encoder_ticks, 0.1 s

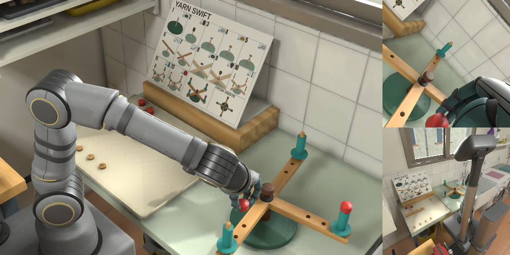R joints 35 2 -28 109 -138 -59 98, 325 -293 238, 2 1 -100, 100 0 2, 19, tips 13 22 104, 18 54 106, 3 54 105. Torso joints 580. Base. Camera -265 -717 991, 57 56 -61, 70 -72 0
2448,2073,1724,3284,478,1382,3159,19,13,22,104,18,54,106,3,54,105,580,0,0,2048

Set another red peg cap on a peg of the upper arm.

2463,2077,1711,3323,495,1398,3108,4,15,39,100,17,43,103,3,49,103,580,0,0,2048
